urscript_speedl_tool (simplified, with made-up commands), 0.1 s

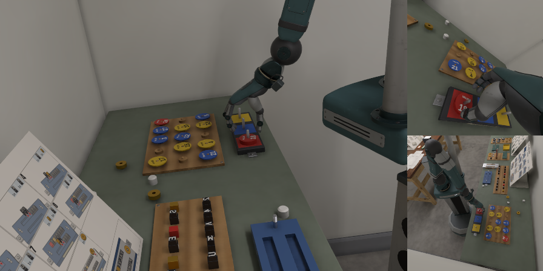R 64 447 981, 0 100 0, -94 0 33, 56, tips 15 11 125, 21 82 126, 4 82 126. Base. Camera 508, -5 42 90, 99 11 0

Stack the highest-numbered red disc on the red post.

speedl(in_tool([-0.065, 0.215, -0.045, 0.00, 0.00, 0.14]), a=5)
rq_move(107)
set_thumb([0.000, 0.000, 0.000])
set_index([0.000, 0.000, 0.000])
set_middle([0.000, 0.000, 0.000])
set_base([0.000, 0.000, 0.00])
